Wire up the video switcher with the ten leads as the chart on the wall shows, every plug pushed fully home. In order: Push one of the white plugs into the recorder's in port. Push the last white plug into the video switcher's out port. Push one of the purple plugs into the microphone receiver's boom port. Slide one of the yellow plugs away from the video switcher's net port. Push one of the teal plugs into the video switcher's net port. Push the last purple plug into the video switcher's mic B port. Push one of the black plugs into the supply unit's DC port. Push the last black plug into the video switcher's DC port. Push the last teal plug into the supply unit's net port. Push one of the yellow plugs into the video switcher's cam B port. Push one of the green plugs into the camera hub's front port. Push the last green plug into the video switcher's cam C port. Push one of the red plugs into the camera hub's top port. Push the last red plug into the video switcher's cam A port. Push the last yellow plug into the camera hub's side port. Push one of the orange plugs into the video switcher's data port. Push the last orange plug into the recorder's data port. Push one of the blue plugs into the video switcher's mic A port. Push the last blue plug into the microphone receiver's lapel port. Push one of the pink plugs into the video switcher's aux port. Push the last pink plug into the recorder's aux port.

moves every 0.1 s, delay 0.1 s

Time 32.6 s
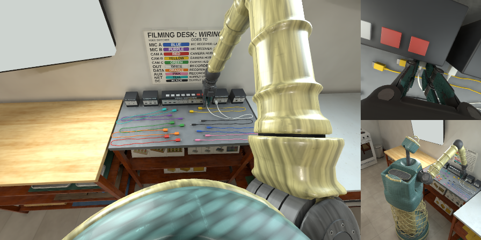C549 R547663432500600502600500505017e552504366 E476549

R500500499500500500506
hold
R499499500
hold
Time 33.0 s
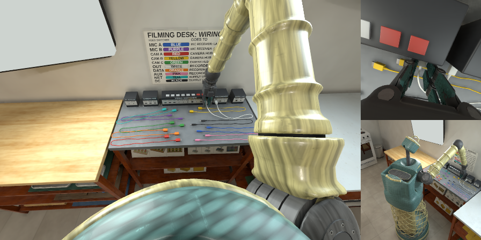C549 R547664432500600502600500505023e552505366 E476549

hold
R500496499
R500490499
R496486497500502500500
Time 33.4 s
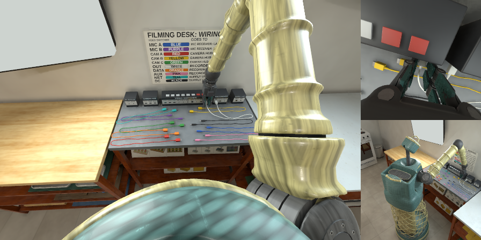C549 R547662432500600502600500505023e552504366 E476549

R489486492499507500500
R477490487499514500527
R463495483500523500500
R452498482500529500500
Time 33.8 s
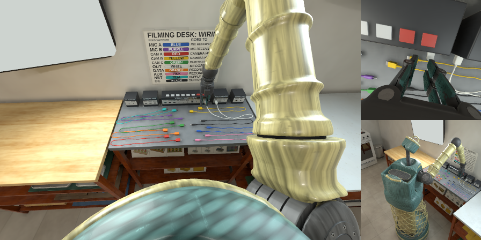C549 R539657428500600501599501489033e547499362 E476549

R447499483499532500500
R446500484499534500500
R445500485500534500500
R444499486500533501500
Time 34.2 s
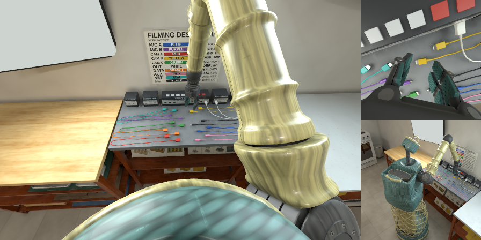C549 R516657420501600501582500442050e521498357 E476549

R444499486500533501500
R445500485500533501500
R447500485500533501500
R455499488500528501500
